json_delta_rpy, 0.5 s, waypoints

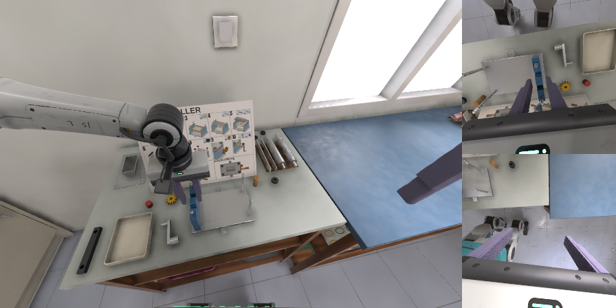R 272 -346 319, 0 0 -100, 0 -100 0, 128. L 376 117 114, 1 0 -100, -20 98 0, 34. Base. Head 0 46. Camera 151 0 532, 70 0 -72, 0 -100 0

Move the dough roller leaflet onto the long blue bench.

{"right": {"position": {"x": 24.2, "y": 81.8, "z": -0.5}, "rotation": {"roll": 26.8, "pitch": 1.1, "yaw": -13.3}}, "left": {"position": {"x": 0.0, "y": 0.0, "z": 3.0}, "rotation": {"roll": 0.2, "pitch": 0.1, "yaw": 0.0}}, "base": {"forward": 0.1, "left": 0.0, "turn_left": 0.0}, "head": {"pan": -0.1, "tilt": 0.0}}
